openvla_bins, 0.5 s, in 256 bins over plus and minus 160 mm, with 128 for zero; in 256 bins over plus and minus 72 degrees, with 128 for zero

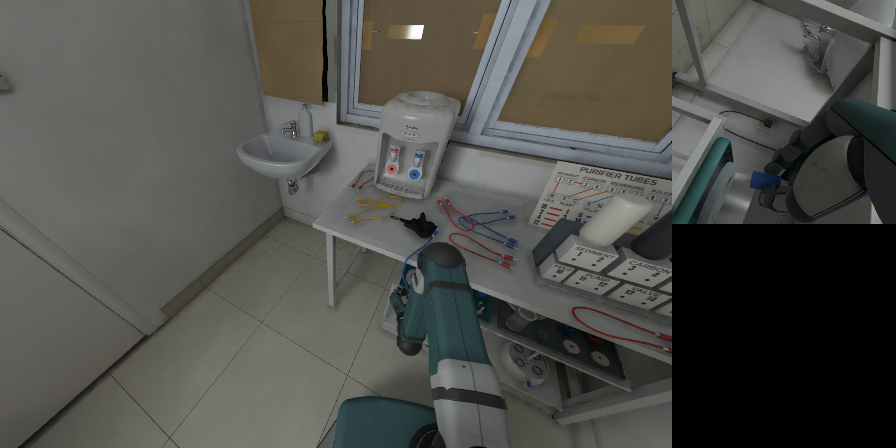R 297 298 937, 67 -15 73, -65 -59 48, 8, tips 14 32 125, 22 56 126, 5 55 126. Base. Camera 1397, 0 -75 -66

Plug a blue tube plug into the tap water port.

122 101 52 101 119 154 0 128 131 127 127 126 127 128 126 127 128 128 128
